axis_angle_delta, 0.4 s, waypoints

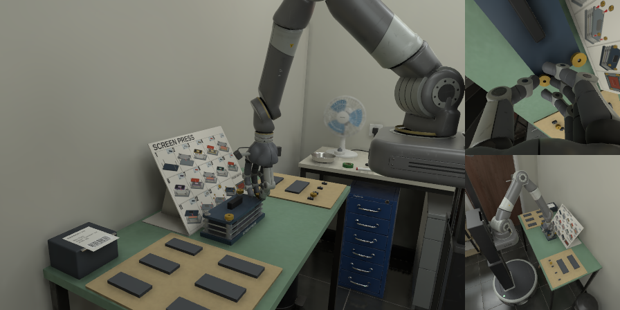R 495 8 95, 3 -2 -100, 78 -63 4, 18, tips 0 -17 174, 30 8 174, 0 24 178, -30 8 174. Base. Camera 89 968 481, 46 -86 -24, -88 -48 2

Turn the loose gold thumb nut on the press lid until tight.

position: 0.3 -0.1 0.1; rotation: -0.01 0.00 -1.00 38.5; gripper: 0.3; thumb: 0.0 1.6 -0.8; index: 0.0 0.0 -0.1; middle: 0.0 -1.9 -0.6; ring: 0.0 0.0 -0.1
base: 0.0 0.0 0.0
